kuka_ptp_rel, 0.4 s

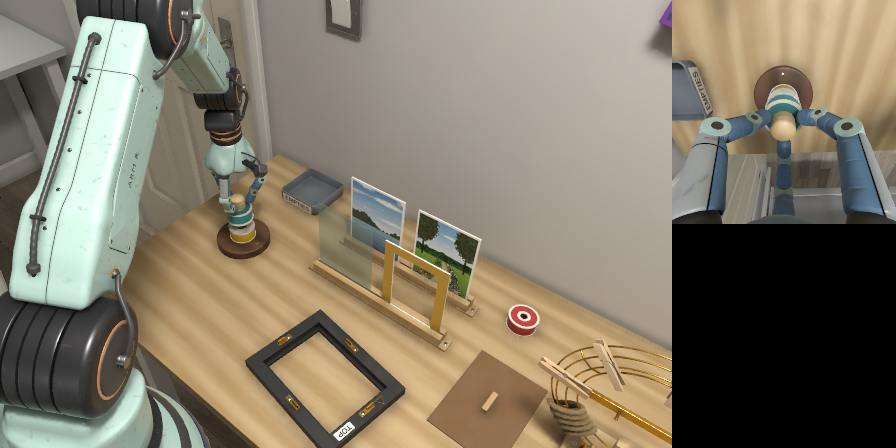R joints -46 40 94 -8 41 -110, 359 391 119, 0 -1 -100, -95 31 0, 35, tips 0 -26 146, 22 13 146, -22 13 146. Torso joints 286. Base. Camera 12 -429 841, 43 60 -67, 81 -59 -1

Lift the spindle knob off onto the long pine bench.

PTP_REL {A1 0.07, A2 -0.04, A3 0.09, A4 0.10, A5 -0.19, A6 47.08}
GRIP(35.9)
